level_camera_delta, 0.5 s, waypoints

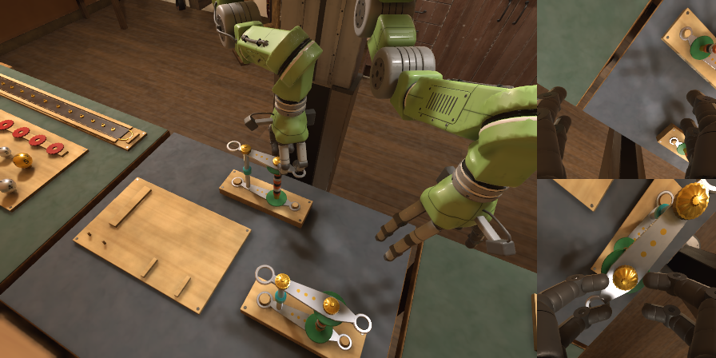R 46 507 474, 0 100 0, -21 0 98, 32, tips 18 -24 131, 18 24 131, -18 24 130, -18 -24 131. L 279 459 247, 0 100 0, -99 0 -16, 126, tips 18 74 147, 18 -74 147, -18 -74 147, -18 74 147. Base. Camera 1540, 1 77 64, 100 -1 0

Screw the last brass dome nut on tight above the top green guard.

R494502510500431500489t500505500i500494500m500494500r500506500 L500499500 B500500500
